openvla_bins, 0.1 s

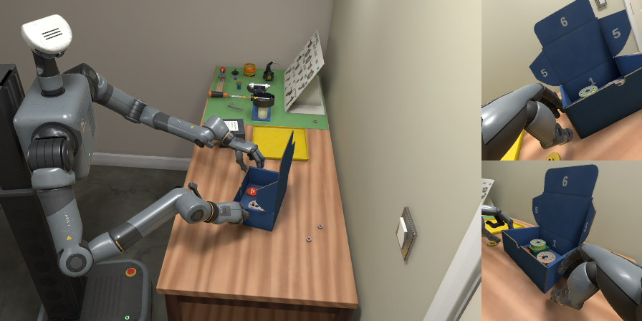R -28 188 1463, 9 41 91, 99 -17 -2, 30, tips 17 23 124, 25 68 124, 6 70 125, -13 40 66. L 45 34 1672, 31 90 31, -90 17 41, 31, tips 17 -23 124, 26 -72 125, 6 -71 124, -13 -40 67. Base. Camera 1893, 3 -80 -61

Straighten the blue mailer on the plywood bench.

126 131 125 128 119 122 87 128 128 128 128 129 128 128 128 128 128 128 128 116 129 126 128 120 122 81 128 128 128 128 129 128 128 128 128 128 128 128 128 128 128
